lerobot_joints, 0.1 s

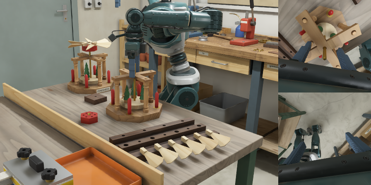R joints 160 66 -119 110 -52 115 -134, 304 -325 360, 0 0 -100, 0 -100 0, 110. L joints 75 131 -69 119 -77 93 -19, 162 545 167, 0 0 -100, -17 -99 0, 72. Torso joints 364. Base. Camera 104 1791 500, 3 -95 -32, -100 -3 1
{"right_j1.pos": 160.1, "right_j2.pos": 66.1, "right_j3.pos": -118.6, "right_j4.pos": 110.0, "right_j5.pos": -51.6, "right_j6.pos": 115.2, "right_j7.pos": -134.3, "right_grip.pos": 100, "left_j1.pos": 75.3, "left_j2.pos": 130.7, "left_j3.pos": -69.4, "left_j4.pos": 119.2, "left_j5.pos": -77.2, "left_j6.pos": 93.4, "left_j7.pos": -19.2, "left_grip.pos": 65, "t1.pos": 363.8, "forward.pos": 0.0, "left.pos": 0.0, "turn_left.pos": 0.0}

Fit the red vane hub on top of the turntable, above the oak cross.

{"right_j1.pos": 160.1, "right_j2.pos": 66.0, "right_j3.pos": -118.6, "right_j4.pos": 110.0, "right_j5.pos": -51.6, "right_j6.pos": 115.2, "right_j7.pos": -134.3, "right_grip.pos": 100, "left_j1.pos": 75.1, "left_j2.pos": 129.9, "left_j3.pos": -63.1, "left_j4.pos": 117.1, "left_j5.pos": -74.4, "left_j6.pos": 99.1, "left_j7.pos": -19.0, "left_grip.pos": 65, "t1.pos": 363.5, "forward.pos": 0.0, "left.pos": 0.0, "turn_left.pos": 0.0}
